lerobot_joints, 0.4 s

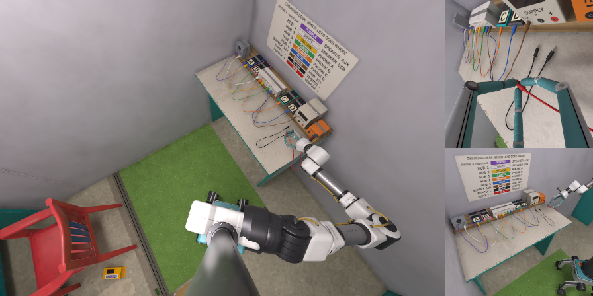R joints 36 71 -70 112 36 -21 -149, 609 -281 101, 64 41 -65, -55 -35 -76, 9, tips 0 -11 198, 10 5 199, -10 4 199. Torso joints 488. Base. Camera 28 -8 1142, 35 10 -93, 24 -97 -1
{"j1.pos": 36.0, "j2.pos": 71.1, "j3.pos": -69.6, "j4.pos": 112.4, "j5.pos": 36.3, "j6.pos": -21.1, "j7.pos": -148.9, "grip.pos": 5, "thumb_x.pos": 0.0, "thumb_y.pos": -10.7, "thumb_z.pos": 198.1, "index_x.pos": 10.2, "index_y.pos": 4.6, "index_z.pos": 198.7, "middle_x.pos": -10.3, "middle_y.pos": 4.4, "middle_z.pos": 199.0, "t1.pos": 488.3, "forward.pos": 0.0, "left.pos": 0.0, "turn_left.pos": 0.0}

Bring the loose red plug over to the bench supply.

{"j1.pos": 44.9, "j2.pos": 70.0, "j3.pos": -65.8, "j4.pos": 115.1, "j5.pos": 41.2, "j6.pos": -42.0, "j7.pos": -138.0, "grip.pos": 0, "thumb_x.pos": 0.0, "thumb_y.pos": -10.8, "thumb_z.pos": 198.1, "index_x.pos": 6.8, "index_y.pos": 4.5, "index_z.pos": 197.8, "middle_x.pos": -6.9, "middle_y.pos": 4.2, "middle_z.pos": 198.1, "t1.pos": 488.2, "forward.pos": 0.0, "left.pos": -0.1, "turn_left.pos": 0.0}
